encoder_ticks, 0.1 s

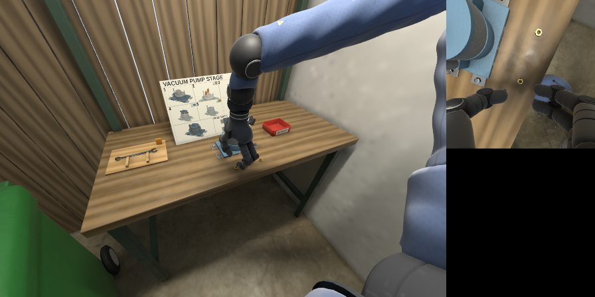R joints 133 39 -120 133 -67 23 -27, 558 -167 59, 0 1 -100, -89 -46 -1, 43, tips 0 -34 159, 15 31 160, -15 32 160. Torso joints 497. Base. Head -13 39. Camera 139 -24 474, 76 -17 -63, -22 -98 0
3557,2487,687,3561,1289,2305,1744,43,0,-34,159,15,31,160,-15,32,160,497,0,0,2048,1903,2491

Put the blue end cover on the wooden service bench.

3600,2488,703,3542,1268,2368,1727,45,0,-35,160,15,32,159,-15,33,160,497,0,0,2048,1903,2491
